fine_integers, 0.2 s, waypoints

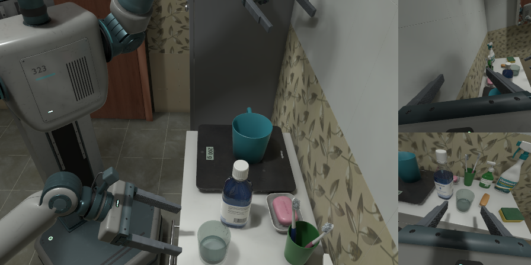R 612 -22 126, 55 64 -54, 76 -65 0, 99. L 488 517 431, 91 -28 -32, -34 -93 -17, 128. Camera 946 -275 786, -54 52 -66, 69 72 1
61185,-2193,12574,-22334,-10244,-12149,9947,48817,51713,43137,24247,-5849,17971,12800

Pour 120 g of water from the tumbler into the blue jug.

done
